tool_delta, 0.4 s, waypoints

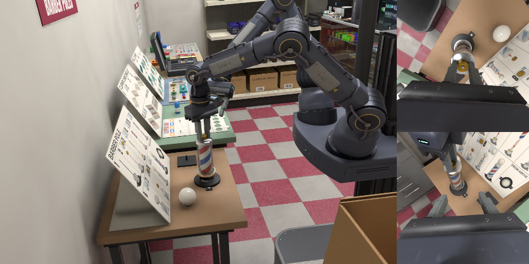R 14 479 1199, -34 72 -61, -87 0 49, 69. L -24 515 1074, 0 100 0, -79 0 -62, 24. Base. Camera 1504, -3 42 91, 100 8 0

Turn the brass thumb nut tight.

R500500500501500500500 L500501500500500605494 B500500500
